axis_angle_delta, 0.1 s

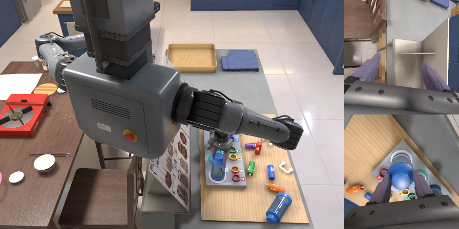R 343 -224 187, -1 0 -100, 19 98 0, 50. L 609 327 388, 52 -22 -83, 19 -91 36, 94. Base. Camera -638 -470 1304, 68 34 -65, 43 -90 -2

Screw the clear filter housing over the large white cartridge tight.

right rotation: 0.00 0.00 1.00 8.0
left position: 0.0 0.0 0.0
base: 0.0 0.0 0.0
